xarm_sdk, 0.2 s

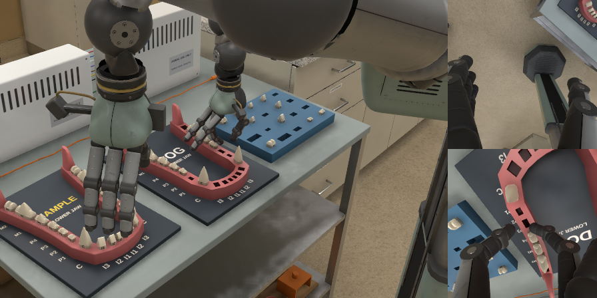R 389 -343 95, -2 -3 -100, 81 58 -3, 19, tips 0 -19 145, 23 102 129, 0 17 147, -23 101 130. L 424 317 403, 0 0 -100, 0 -100 0, 126, tips 0 76 145, 23 -74 147, 0 -74 147, -23 -74 147. Base. Camera 203 929 882, 13 -83 -54, -98 -18 5
right.set_servo_cartesian([389.0, -343.4, 95.3, -178.2, 0.5, 125.8])
right.set_gripper_position(127)
right.move_thumb(0.0, -19.1, 145.2)
right.move_index(23.0, 102.1, 129.3)
right.move_middle(0.0, 17.5, 146.8)
right.move_ring(-23.0, 101.3, 130.4)
left.set_servo_cartesian([424.5, 317.0, 402.6, 180.0, 0.1, 0.1])
left.set_gripper_position(850)
left.move_thumb(0.0, 75.7, 144.9)
left.move_index(23.0, -74.0, 146.6)
left.move_middle(0.0, -74.0, 146.6)
left.move_ring(-23.0, -74.0, 146.6)
base.move(0.0, 0.0, 0.0)

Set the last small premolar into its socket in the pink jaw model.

right.set_servo_cartesian([354.9, -388.2, 95.5, -178.4, 0.4, 116.3])
right.set_gripper_position(126)
right.move_thumb(0.0, -19.1, 145.1)
right.move_index(23.0, 102.2, 129.2)
right.move_middle(0.0, 17.2, 146.7)
right.move_ring(-23.0, 102.1, 129.8)
left.set_servo_cartesian([424.6, 317.3, 402.6, 180.0, 0.1, 0.1])
base.move(0.0, -0.1, 0.0)
